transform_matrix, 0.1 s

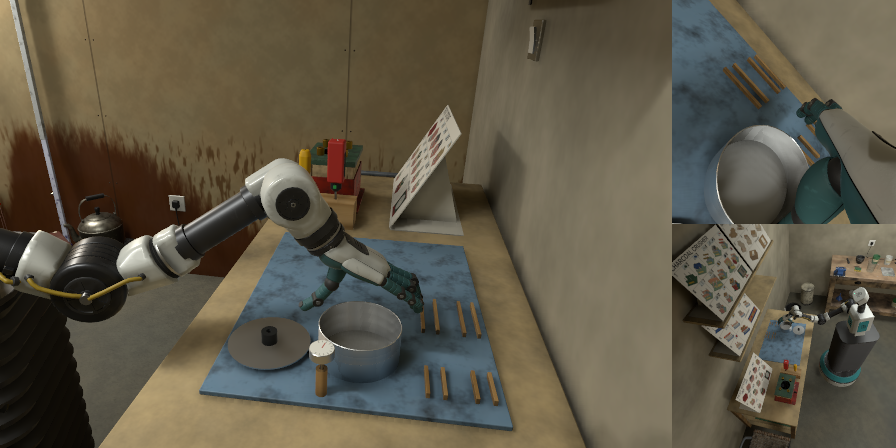R 716 -210 95, 0 0 -100, 100 -4 0, 96, tips 15 -36 107, 21 129 107, 4 130 108, -12 131 104, -31 125 83. Base. Camera 558 -804 505, 18 90 -40, 98 -18 3
matrix: 0.043 0.999 0.000 0.716 0.999 -0.043 0.003 -0.210 0.003 -0.001 -1.000 0.095; gripper: 0.096; thumb: 0.015 -0.036 0.107; index: 0.021 0.129 0.107; middle: 0.004 0.130 0.108; ring: -0.012 0.131 0.104; little: -0.031 0.125 0.083
base: 0.000 0.000 0.000

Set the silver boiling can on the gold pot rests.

matrix: 0.043 0.999 0.000 0.716 0.999 -0.043 0.003 -0.210 0.003 -0.001 -1.000 0.091; thumb: 0.015 -0.036 0.106; little: -0.031 0.124 0.084
